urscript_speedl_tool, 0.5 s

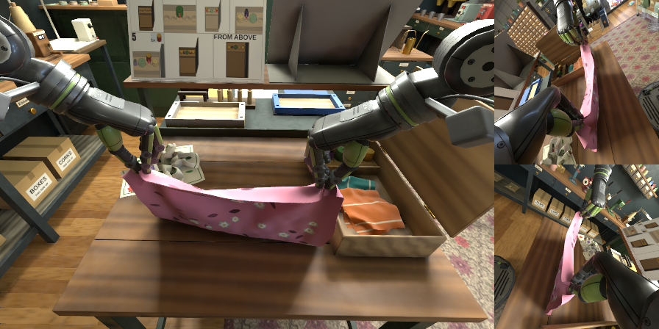R 127 259 267, 0 100 1, -93 0 36, 0, tips 16 39 125, 20 51 126, 3 46 125, -13 47 121, -27 49 109. L -178 260 301, 0 100 2, -95 0 -32, 0, tips 13 -38 125, 20 -51 126, 3 -52 126, -13 -47 121, -27 -49 109. Base. Head 0 40. Camera 538, 1 65 76, 100 -1 0

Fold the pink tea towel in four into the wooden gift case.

speedl(in_tool([0.034, -0.008, -0.106, 0.00, 0.00, -0.07]), a=5) # right
rq_move(255) # right
set_thumb([0.000, 0.000, 0.000]) # right
set_index([0.000, 0.000, 0.000]) # right
set_middle([0.000, 0.000, 0.000]) # right
set_ring([0.000, 0.000, 0.000]) # right
set_little([0.000, 0.000, 0.000]) # right
speedl(in_tool([0.072, 0.036, -0.107, 0.01, 0.00, -0.14]), a=5) # left
rq_move(254) # left
set_thumb([0.000, 0.000, 0.000]) # left
set_index([0.000, 0.000, 0.000]) # left
set_middle([0.000, 0.000, 0.000]) # left
set_ring([0.000, 0.000, 0.000]) # left
set_little([0.000, 0.000, 0.000]) # left
set_base([0.000, 0.000, 0.000])
set_head([0.00, 0.00])
